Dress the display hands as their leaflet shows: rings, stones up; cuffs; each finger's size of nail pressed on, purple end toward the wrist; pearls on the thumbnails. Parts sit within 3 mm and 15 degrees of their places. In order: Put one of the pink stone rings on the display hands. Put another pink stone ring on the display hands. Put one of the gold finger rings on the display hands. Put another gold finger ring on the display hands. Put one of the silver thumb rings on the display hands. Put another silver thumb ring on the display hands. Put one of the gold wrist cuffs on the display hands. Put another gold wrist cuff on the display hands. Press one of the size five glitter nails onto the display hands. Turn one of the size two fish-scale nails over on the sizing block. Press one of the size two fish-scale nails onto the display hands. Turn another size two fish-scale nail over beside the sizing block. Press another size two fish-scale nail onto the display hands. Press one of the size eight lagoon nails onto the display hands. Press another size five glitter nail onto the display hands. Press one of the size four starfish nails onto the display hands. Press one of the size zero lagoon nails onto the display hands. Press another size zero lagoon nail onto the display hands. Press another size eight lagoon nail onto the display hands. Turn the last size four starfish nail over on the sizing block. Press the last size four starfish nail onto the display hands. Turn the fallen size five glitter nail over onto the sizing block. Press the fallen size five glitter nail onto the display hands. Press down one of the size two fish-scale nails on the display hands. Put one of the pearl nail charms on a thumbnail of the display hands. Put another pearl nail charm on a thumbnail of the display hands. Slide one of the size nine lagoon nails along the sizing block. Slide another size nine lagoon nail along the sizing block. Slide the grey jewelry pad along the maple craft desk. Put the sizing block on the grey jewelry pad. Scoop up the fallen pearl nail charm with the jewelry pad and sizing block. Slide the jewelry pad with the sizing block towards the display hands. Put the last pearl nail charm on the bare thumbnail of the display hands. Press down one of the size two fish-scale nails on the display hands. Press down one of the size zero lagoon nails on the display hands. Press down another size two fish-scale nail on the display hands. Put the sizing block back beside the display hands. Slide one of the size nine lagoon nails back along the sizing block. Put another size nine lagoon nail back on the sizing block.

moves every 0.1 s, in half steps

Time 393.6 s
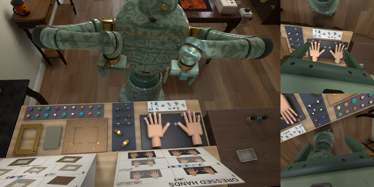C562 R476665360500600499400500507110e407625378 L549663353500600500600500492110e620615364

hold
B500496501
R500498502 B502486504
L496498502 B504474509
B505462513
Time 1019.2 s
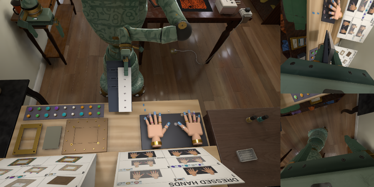C562 R398643400500600505400501494110e341611437 L487685372503552414502414448023e555638408

L511556470462494497500
L511562468464496497500e474554505
L513564468464498497500e472550507
L513564468466498497500e470552509
L513562470470498497500e466554513
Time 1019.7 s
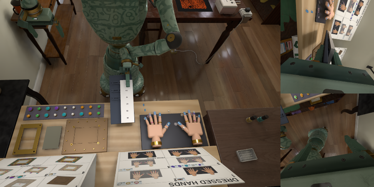C562 R399643400500600505400501494110e341611437 L490702363507519402502402481023e547653410

L511560472472498497500e464554515
L509554478478498499500
L508544488488498498500
L508536494494498498500e491536520
L506532496e495532520
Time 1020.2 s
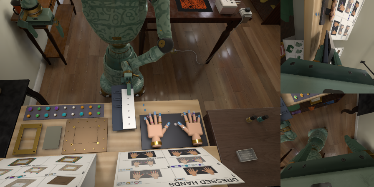C562 R399643400500600505400501494110e341611437 L491716358508502400501400498023e540665414

L506530496496498500500e495530518
L504528498e494530516
L504524500e496522514
L502516500
L502508500
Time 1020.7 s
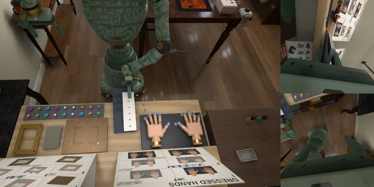C562 R399643400500600505400501494110e341611437 L492723357509502400501400499023e539671418

hold
hold
hold
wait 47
L500500500
L500502500
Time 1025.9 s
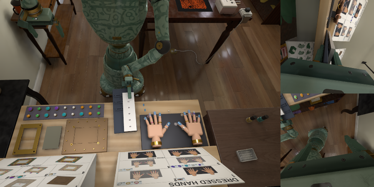C562 R399643400500600505400501494110e341611437 L492724357509502400500400498023e538672418

L500506502
L500506502
L500506502
L500504502
hold
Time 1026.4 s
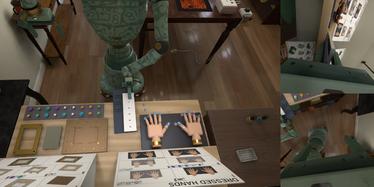C562 R399643400500600505400501494110e341611437 L492726357509500400501400500023e537673419

L500502502
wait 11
L500502502500502500510
hold
L500500500
hold
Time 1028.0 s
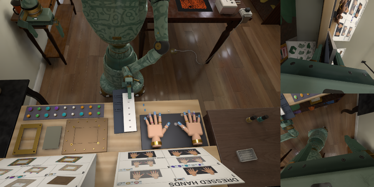C562 R399643400500600505400501494110e341611437 L492726357508500400501400500033e537673419

L500498500500500500518
hold
hold
hold
L500498514
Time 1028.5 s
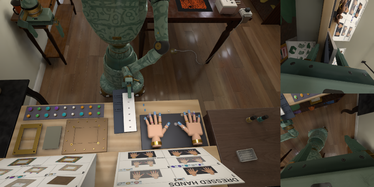C562 R399643400500600505400501494110e341611437 L492726357508500400501400500051e537673419

L499498528
L497498542
L497498550
L498500556e511518518
L496498556e509518518
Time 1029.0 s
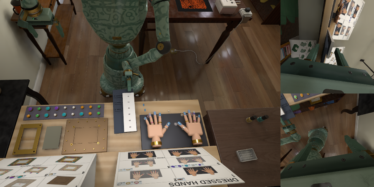C562 R399643400501600505400501494110e341611437 L491726370508501400501400499051e541677423

L496498554e511520522
L497498552e511522522
L497498540
L499498524
L500500512
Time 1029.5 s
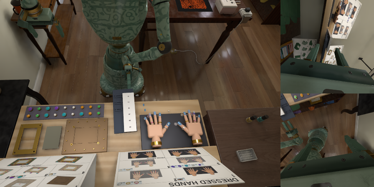C562 R399643400501600505400501494110e341611437 L491726380508501400500400500051e543681428

L500500504
hold
hold
L490500500506498500460
L480500499510498500460
L474500497512500502460
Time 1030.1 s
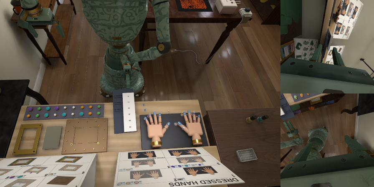C562 R399643400500600505400501494110e341611437 L489726380509504400500400496019e542682427

L472502497514500502481
L474500497514500502500
L480500497510500502500
L488500498506500500500
hold
